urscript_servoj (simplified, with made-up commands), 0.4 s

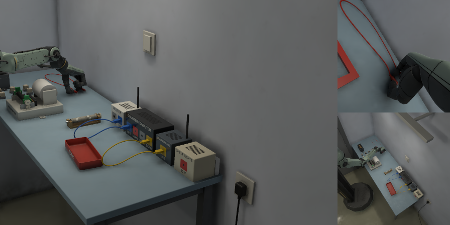R joints -48 32 57 -9 -47 -2, 574 533 0, 17 -6 -98, 64 77 7, 7, tips 22 38 129, 23 75 131, 8 52 90, -14 48 80. Torso joints 677. Base. Camera 656 -1664 747, 16 92 -36, 99 -16 4
servoj([-0.8436, 0.5574, 0.9893, -0.1531, -0.8279, -0.0270])
rq_move(239)
set_thumb([0.022, 0.038, 0.129])
set_index([0.023, 0.075, 0.131])
set_middle([0.008, 0.052, 0.090])
set_ring([-0.014, 0.048, 0.080])
set_torso([0.677])
set_base([0.000, 0.000, 0.0000])

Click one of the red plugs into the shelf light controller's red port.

rq_move(254)
set_thumb([0.022, 0.040, 0.129])
set_index([0.025, 0.066, 0.131])
set_base([0.000, 0.000, -0.0001])
